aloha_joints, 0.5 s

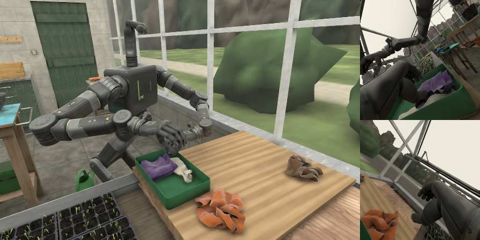R joints -29 72 29 127 12 -31 64, 478 -410 1029, 70 -1 -71, 71 -2 70, 50, tips 15 14 124, 21 79 125, 4 79 126, -12 80 122, -27 81 109. L joints 64 7 -88 70 -32 56 84, 324 -189 861, -37 -56 -74, 40 62 -67, 31, tips 15 -24 125, 21 -70 126, 4 -69 125, -12 -70 122, -27 -72 109. Torso joints 282. Base. Camera 779 -998 1379, -41 84 -36, 90 43 -4
[1.118, 0.115, -1.545, 1.223, -0.560, 0.979, 1.462, 0.32, 0.015, -0.024, 0.125, 0.021, -0.070, 0.126, 0.004, -0.069, 0.125, -0.012, -0.070, 0.122, -0.027, -0.072, 0.109, -0.514, 1.249, 0.508, 2.215, 0.203, -0.546, 1.122, 0.52, 0.015, 0.014, 0.124, 0.021, 0.079, 0.125, 0.004, 0.079, 0.126, -0.012, 0.080, 0.122, -0.027, 0.081, 0.109, 0.282, 0.000, 0.000, 0.000]

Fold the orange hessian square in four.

[1.136, 0.140, -1.538, 1.244, -0.553, 0.990, 1.475, 0.32, 0.015, -0.024, 0.124, 0.021, -0.071, 0.126, 0.004, -0.069, 0.125, -0.012, -0.070, 0.122, -0.027, -0.072, 0.109, -0.513, 1.249, 0.508, 2.215, 0.203, -0.545, 1.122, 0.52, 0.015, 0.014, 0.124, 0.021, 0.079, 0.125, 0.004, 0.079, 0.126, -0.012, 0.080, 0.122, -0.027, 0.081, 0.109, 0.282, 0.000, 0.000, 0.000]
